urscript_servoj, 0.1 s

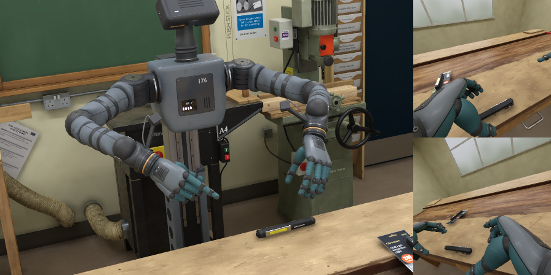R joints 79 53 -81 74 -54 35 -161, 594 -154 152, 2 83 -56, 100 -3 -2, 71, tips 15 -12 123, 15 104 124, 6 44 74, -10 40 66, -22 39 60. L joints 77 36 -72 71 82 -49 37, 611 84 112, -3 -50 -86, -100 9 -2, 80, tips 15 2 125, 21 -93 126, 4 -93 125, -13 -92 122, -27 -94 107. Torso joints 767. Camera 1873 -595 710, -90 32 -30, 35 93 -7
servoj([1.3702, 0.9265, -1.4126, 1.2863, -0.9410, 0.6157, -2.8068]) # right
rq_move(66) # right
set_thumb([0.015, -0.012, 0.123]) # right
set_index([0.015, 0.104, 0.124]) # right
set_middle([0.006, 0.044, 0.074]) # right
set_ring([-0.010, 0.040, 0.066]) # right
set_little([-0.022, 0.039, 0.060]) # right
servoj([1.3464, 0.6270, -1.2629, 1.2479, 1.4287, -0.8531, 0.6397]) # left
rq_move(43) # left
set_thumb([0.015, 0.002, 0.125]) # left
set_index([0.021, -0.093, 0.126]) # left
set_middle([0.004, -0.093, 0.125]) # left
set_ring([-0.013, -0.092, 0.122]) # left
set_little([-0.027, -0.094, 0.107]) # left
set_torso([0.767])

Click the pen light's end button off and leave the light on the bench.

rq_move(65) # right
set_thumb([0.015, -0.013, 0.123]) # right
set_index([0.015, 0.106, 0.124]) # right
set_ring([-0.010, 0.040, 0.067]) # right
set_little([-0.021, 0.039, 0.060]) # right
servoj([1.3142, 0.6773, -1.2088, 1.2576, 1.5173, -0.8419, 0.5769]) # left
rq_move(0) # left
set_thumb([0.015, 0.012, 0.123]) # left
set_index([0.021, -0.105, 0.124]) # left
set_middle([0.004, -0.107, 0.125]) # left
set_ring([-0.013, -0.104, 0.122]) # left
set_little([-0.027, -0.104, 0.102]) # left
